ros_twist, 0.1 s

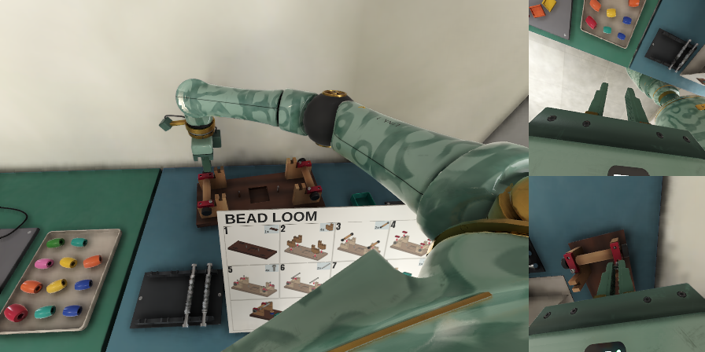R 570 -126 118, 0 8 -100, 93 -37 -3, 8. L 343 312 310, -7 0 -100, -35 -94 2, 32. Base. Head -31 50. Camera 106 -39 609, 55 -32 -77, -51 -86 0

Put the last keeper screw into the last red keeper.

right_twist: {linear: {x: -0.001, y: -0.003, z: -0.022}, angular: {x: 0.00, y: 0.00, z: 0.00}}
right_gripper: {position: 0.000}
left_twist: {linear: {x: 0.000, y: 0.000, z: 0.000}, angular: {x: 0.00, y: 0.00, z: 0.00}}
left_gripper: {position: 0.032}
cmd_vel: {linear: {x: 0.000, y: 0.000}, angular: {z: 0.00}}
head: {pan: 0.00, tilt: 0.00}
